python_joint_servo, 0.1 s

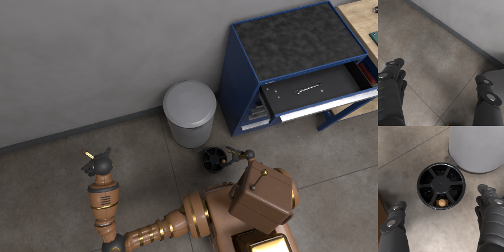R joints -18 4 110 33 -75 28, 397 -141 317, 28 49 -83, 87 -50 0, 126, tips 0 -76 145, 23 74 147, 0 74 146, -23 74 147. L joints 28 109 104 -95 93 -47, 445 622 947, 40 41 -82, 60 -79 -10, 126, tips 0 76 145, 23 -74 147, 0 -74 147, -23 -74 147. Torso joints 368. Camera 101 205 1975, 36 -7 -93, -27 -96 -3
right.servo_j([-0.315, 0.066, 1.919, 0.583, -1.302, 0.485])
right.gripper.move(0.126)
right.move_thumb(0.000, -0.076, 0.145)
right.move_index(0.023, 0.074, 0.147)
right.move_middle(0.000, 0.074, 0.146)
right.move_ring(-0.023, 0.074, 0.147)
left.servo_j([0.486, 1.894, 1.817, -1.659, 1.625, -0.821])
left.gripper.move(0.126)
left.move_thumb(0.000, 0.076, 0.145)
left.move_index(0.023, -0.074, 0.147)
left.move_middle(0.000, -0.074, 0.147)
left.move_ring(-0.023, -0.074, 0.147)
torso.move(0.368)

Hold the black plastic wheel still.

right.servo_j([-0.315, 0.066, 1.917, 0.583, -1.300, 0.483])
right.move_thumb(0.000, -0.077, 0.144)
right.move_ring(-0.023, 0.075, 0.147)
left.servo_j([0.493, 1.885, 1.818, -1.666, 1.634, -0.823])
torso.move(0.343)
